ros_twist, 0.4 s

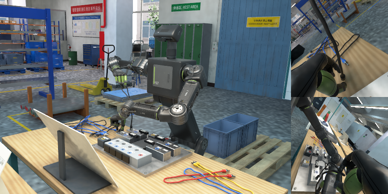R 299 -140 284, 15 40 -91, 35 84 42, 0, tips 18 36 106, 19 53 108, 6 45 63, -10 43 56, -22 41 51. L 363 -107 36, -7 -13 -99, 8 99 -14, 15, tips 15 -26 124, 15 -68 125, 6 -43 74, -10 -40 65, -22 -39 59. Base. Camera 1358 1113 612, -69 -69 -23, -71 70 3

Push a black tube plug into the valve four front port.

right_twist: {linear: {x: 0.000, y: 0.000, z: 0.000}, angular: {x: 0.00, y: 0.00, z: 0.00}}
right_gripper: {position: 0.000}
right_thumb: {thumb_x: 0.000, thumb_y: 0.000, thumb_z: 0.000}
right_index: {index_x: 0.000, index_y: 0.000, index_z: 0.000}
right_middle: {middle_x: 0.000, middle_y: 0.000, middle_z: 0.000}
right_ring: {ring_x: 0.000, ring_y: 0.000, ring_z: 0.000}
right_little: {little_x: 0.000, little_y: 0.000, little_z: 0.000}
left_twist: {linear: {x: -0.008, y: 0.008, z: 0.000}, angular: {x: 0.00, y: 0.00, z: 0.00}}
left_gripper: {position: 0.010}
left_thumb: {thumb_x: -0.001, thumb_y: -0.011, thumb_z: 0.000}
left_index: {index_x: 0.000, index_y: 0.007, index_z: 0.002}
left_middle: {middle_x: 0.000, middle_y: 0.000, middle_z: 0.000}
left_ring: {ring_x: 0.000, ring_y: 0.000, ring_z: 0.003}
left_little: {little_x: 0.000, little_y: 0.000, little_z: 0.000}
cmd_vel: {linear: {x: 0.000, y: 0.000}, angular: {z: 0.000}}
